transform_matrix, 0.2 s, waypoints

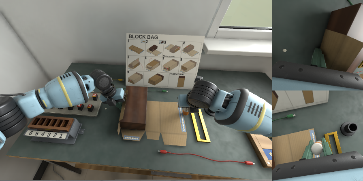R 512 -247 71, 41 -16 -90, -11 -99 13, 27. L 536 77 17, -4 -34 -94, -9 -94 34, 0. Base. Head 0 49. Camera 177 0 563, 66 0 -75, 0 -100 0
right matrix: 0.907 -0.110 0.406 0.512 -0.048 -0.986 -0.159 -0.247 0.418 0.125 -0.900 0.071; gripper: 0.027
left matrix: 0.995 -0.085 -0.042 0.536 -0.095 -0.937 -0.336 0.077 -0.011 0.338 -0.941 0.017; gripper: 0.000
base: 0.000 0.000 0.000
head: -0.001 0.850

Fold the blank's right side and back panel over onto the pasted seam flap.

right matrix: 0.902 -0.106 0.418 0.512 -0.086 -0.994 -0.066 -0.246 0.423 0.023 -0.906 0.082; gripper: 0.000
left matrix: 0.995 -0.086 -0.044 0.535 -0.096 -0.936 -0.340 0.076 -0.012 0.342 -0.940 0.017
